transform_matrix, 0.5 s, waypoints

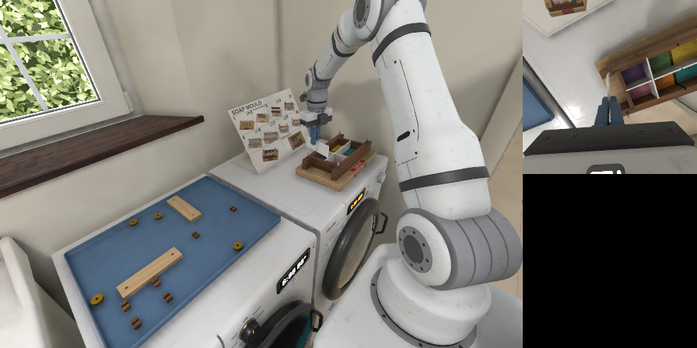R 531 -362 1024, -1 1 -100, -30 -95 -1, 3. Base. Camera 78 351 1424, 61 -57 -54, -71 -70 -7
matrix: 0.953 -0.303 -0.010 0.531 -0.302 -0.953 0.010 -0.362 -0.013 -0.007 -1.000 1.024; gripper: 0.003
base: 0.000 0.000 0.000

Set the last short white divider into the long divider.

matrix: 1.000 -0.006 -0.004 0.523 -0.006 -1.000 0.012 -0.533 -0.004 -0.012 -1.000 1.026; gripper: 0.000
